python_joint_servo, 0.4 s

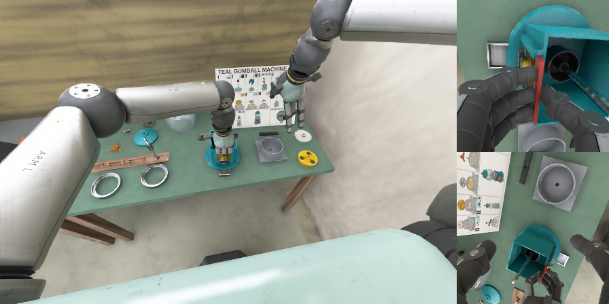R joints 128 47 -122 109 -69 4 -46, 588 -279 338, 35 -3 -94, -91 -27 -33, 78, tips 0 -49 145, 23 102 129, 0 47 147, -23 102 129. L joints 90 -2 -104 73 -72 -7 -20, 578 -71 147, 20 -2 -98, 98 -8 20, 0, tips 0 14 147, 23 -4 144, 0 -4 143, -23 -5 144. Torso joints 727. Base. Camera 126 -13 726, 59 -10 -80, -17 -99 0
right.servo_j([2.231, 0.822, -2.132, 1.909, -1.212, 0.071, -0.797])
right.gripper.move(0.078)
right.move_thumb(0.000, -0.049, 0.145)
right.move_index(0.023, 0.102, 0.129)
right.move_middle(0.000, 0.047, 0.147)
right.move_ring(-0.023, 0.102, 0.129)
left.servo_j([1.573, -0.037, -1.817, 1.266, -1.263, -0.120, -0.346])
left.gripper.move(0.000)
left.move_thumb(0.000, 0.014, 0.147)
left.move_index(0.023, -0.004, 0.144)
left.move_middle(0.000, -0.004, 0.143)
left.move_ring(-0.023, -0.005, 0.144)
torso.move(0.727)
base.move(0.000, 0.000, 0.000)

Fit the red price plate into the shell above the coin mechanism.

right.gripper.move(0.079)
right.move_thumb(0.000, -0.048, 0.145)
right.move_middle(0.000, 0.048, 0.147)
left.servo_j([1.568, -0.069, -1.817, 1.157, -1.282, -0.027, -0.425])
left.move_thumb(0.000, -0.007, 0.137)
left.move_index(0.023, 0.005, 0.139)
left.move_middle(0.000, 0.009, 0.137)
left.move_ring(-0.023, 0.006, 0.138)
base.move(0.000, 0.000, 0.001)
